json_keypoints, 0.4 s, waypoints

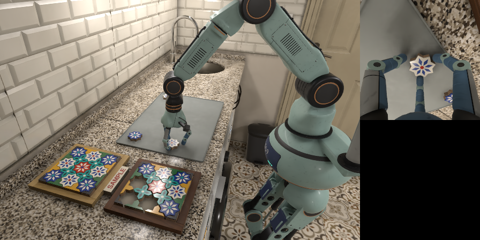R 498 5 24, -1 0 -100, 100 4 -1, 62, tips 0 -39 147, 34 19 147, -34 20 147. Base. Camera 485 795 596, -1 -86 -51, -100 0 3
{"arm": {"points": [499.0, 5.3, 144.1, 457.2, 3.0, 24.3, 539.3, 6.6, 23.8], "thumb": [0.0, -39.4, 146.8], "index": [33.5, 19.4, 146.7], "middle": [-33.9, 19.6, 146.6]}, "base": [0.0, 0.0, 0.000]}

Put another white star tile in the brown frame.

{"arm": {"points": [498.9, 5.2, 144.3, 471.2, 3.3, 24.4, 525.2, 6.2, 24.1], "thumb": [0.0, -25.6, 146.9], "index": [22.2, 13.0, 146.8], "middle": [-22.6, 13.1, 146.7]}, "base": [0.1, -0.4, 0.000]}
